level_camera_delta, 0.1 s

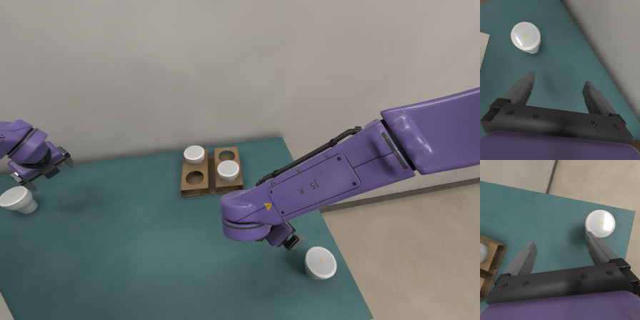R 104 491 242, 46 83 32, 58 -1 -82, 94. L -555 489 398, -42 87 27, 54 -1 84, 94. Base. Camera 641, 0 73 68, 100 0 0

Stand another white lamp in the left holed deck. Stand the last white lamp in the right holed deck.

R524505466500524499500 L441505482500482501500 B500500500
